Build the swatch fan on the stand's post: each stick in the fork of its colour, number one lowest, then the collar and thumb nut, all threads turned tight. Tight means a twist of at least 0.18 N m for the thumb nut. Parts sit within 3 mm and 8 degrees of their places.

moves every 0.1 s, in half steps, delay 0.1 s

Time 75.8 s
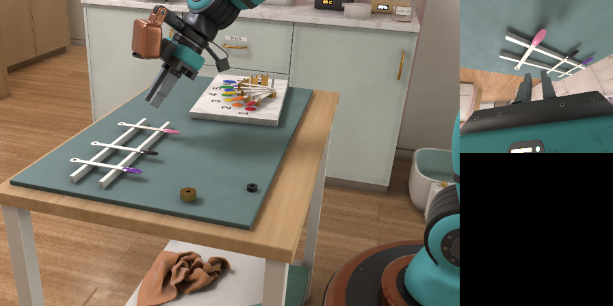C525 R464581484450581469553500415019

R485498465500452500500
R487498465500452500500
R487498465500452500500
R489498466500452500500
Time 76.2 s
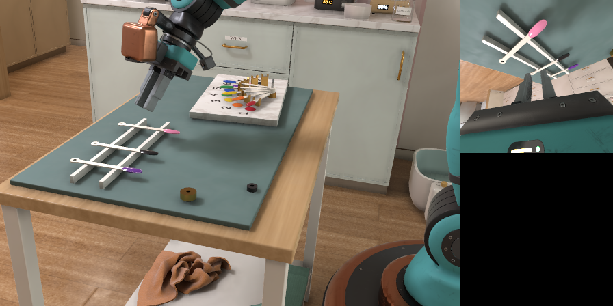C525 R461580479461581457575501434019

R487498465500452500500
R487498465498452499500
R489498466498450499500
R488500468498450499500
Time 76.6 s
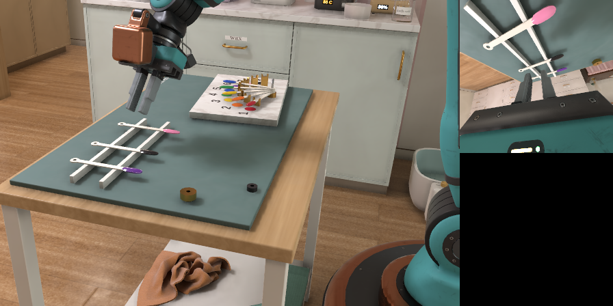C525 R459581473473582449589501455019

R488498468500452500500
R488498468500452500500
R490498469500452500500
R490498469500452500500
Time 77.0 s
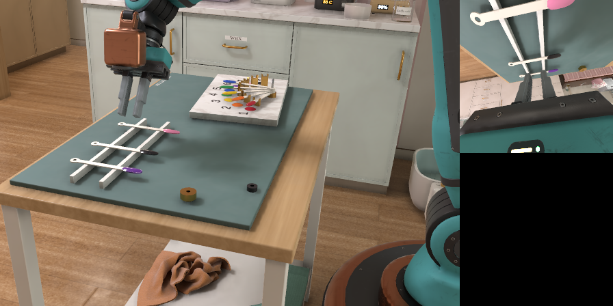C525 R456581468489581443598501482019

R487500470500452500500
R489498471501452498500
R487498470500452500500
R489498472500452500500
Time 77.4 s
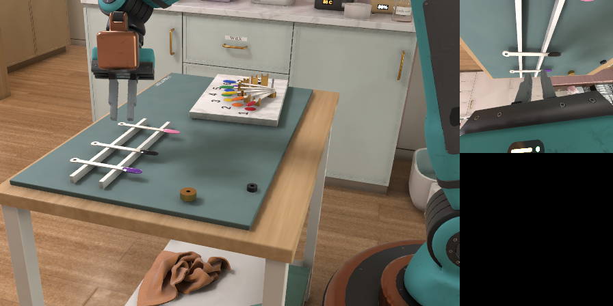C525 R454581462508582443599500515019

R489498472500452500500
R489498472500452500500
R489500472500452500500
R489500472500452500500
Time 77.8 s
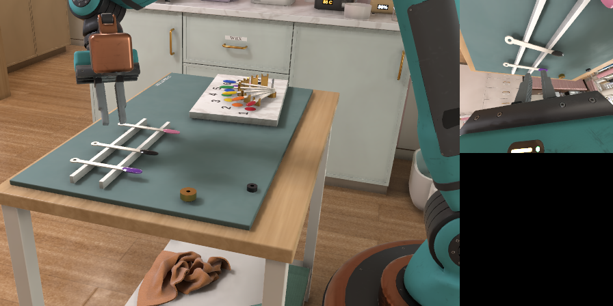C525 R452581458524582448591501542019

R488500474500452500500
R488500474500452500500
R487502476500452500500
R487506476500452500500
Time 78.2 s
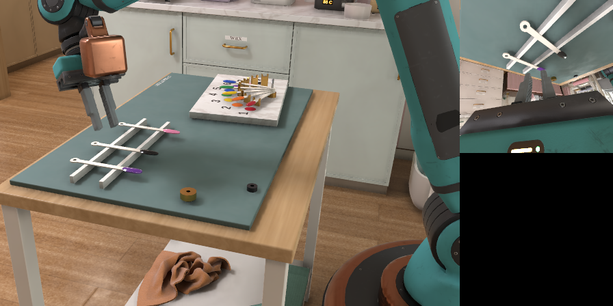C525 R449582453537582457575501566019

R487508478501452498500
R487512478501452498500
R486516480502452501500
R488520481502452501500
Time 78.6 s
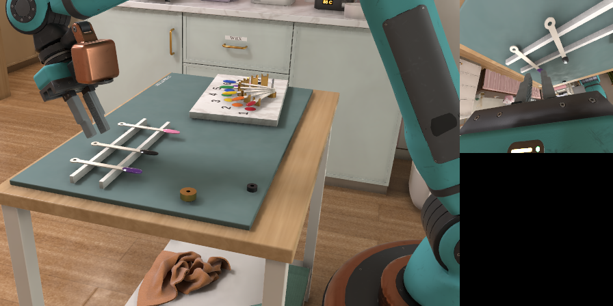C525 R447583449549582469553500585019

R490520481500456500500
R491520484500462500500
R493514491500476500500
hold
